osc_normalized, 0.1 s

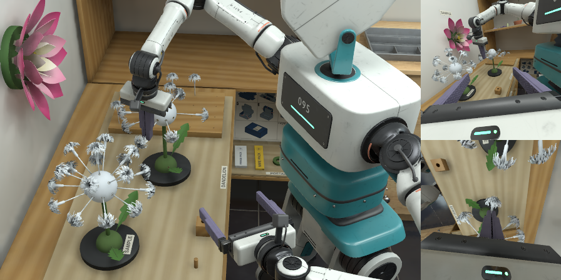R 416 -353 987, -4 -20 -98, 71 -69 11, 1. L 360 79 1064, -1 -98 -17, -100 1 0, 128. Base. Camera 781 881 1924, -33 -73 -60, -91 41 1

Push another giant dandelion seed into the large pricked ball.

[0.000, 0.000, 0.000, 0.000, 0.000, 0.000, 1.00, 0.000, 0.000, 0.000, 0.000, 0.000, 0.000, -1.00, 0.000, 0.000, 0.000]
